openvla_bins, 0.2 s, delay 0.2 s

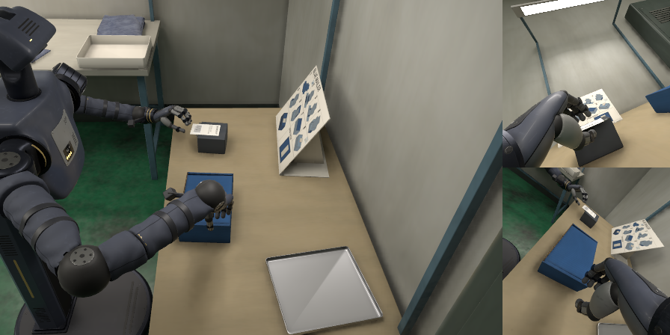R -110 150 1153, -4 78 63, 9 -62 78, 32, tips 16 23 124, 21 70 125, 4 70 126, -13 70 121, -28 72 109. L -269 -165 1640, 80 60 0, -50 67 55, 25, tips 15 -27 125, 21 -67 125, 4 -67 126, -13 -68 121, -28 -70 109. Base. Camera 1780, 4 -78 -63

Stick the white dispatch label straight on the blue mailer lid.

128 128 128 128 128 128 84 128 128 128 128 128 128 128 128 128 128 128 128 128 128 128 128 128 128 128 128 128 68 128 128 128 128 128 128 128 128 128 128 128 128 128 128 128 128 128 128
